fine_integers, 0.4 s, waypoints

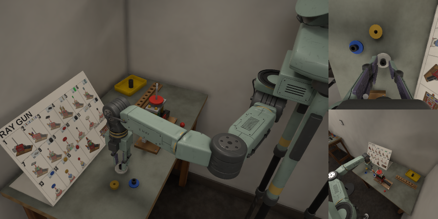R 649 339 813, 0 0 -100, 100 8 0, 29. Base. Camera 244 870 1571, 33 -72 -61, -89 -45 6
64862,33874,81331,21248,23136,-40,2861,0,0,0

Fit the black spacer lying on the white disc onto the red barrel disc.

64847,33822,79923,21350,23132,-99,2258,8,-2,-1
